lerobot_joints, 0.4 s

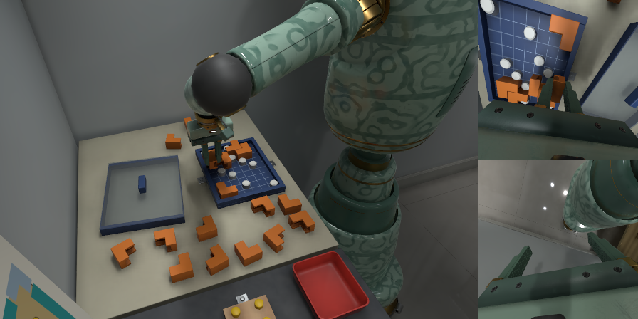R joints -9 58 -45 122 65 -89 79, 131 -282 696, -26 4 -96, 3 100 3, 110. L joints 51 83 -80 123 85 -74 36, 307 383 821, 0 -1 -100, 52 86 -1, 22. Torso joints 335. Base. Camera -202 898 1410, 48 -60 -64, -78 -63 0
{"right_j1.pos": -9.2, "right_j2.pos": 57.8, "right_j3.pos": -44.7, "right_j4.pos": 121.7, "right_j5.pos": 64.9, "right_j6.pos": -89.0, "right_j7.pos": 78.8, "right_grip.pos": 100, "left_j1.pos": 50.6, "left_j2.pos": 83.1, "left_j3.pos": -80.2, "left_j4.pos": 123.3, "left_j5.pos": 84.8, "left_j6.pos": -74.4, "left_j7.pos": 35.6, "left_grip.pos": 20, "t1.pos": 334.5, "forward.pos": 0.0, "left.pos": 0.0, "turn_left.pos": 0.0}

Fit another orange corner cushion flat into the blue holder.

{"right_j1.pos": -9.2, "right_j2.pos": 57.8, "right_j3.pos": -44.7, "right_j4.pos": 121.7, "right_j5.pos": 64.9, "right_j6.pos": -89.0, "right_j7.pos": 78.8, "right_grip.pos": 100, "left_j1.pos": 50.3, "left_j2.pos": 82.7, "left_j3.pos": -80.3, "left_j4.pos": 123.0, "left_j5.pos": 84.5, "left_j6.pos": -74.2, "left_j7.pos": 35.6, "left_grip.pos": 17, "t1.pos": 334.5, "forward.pos": -0.1, "left.pos": 0.0, "turn_left.pos": 0.0}
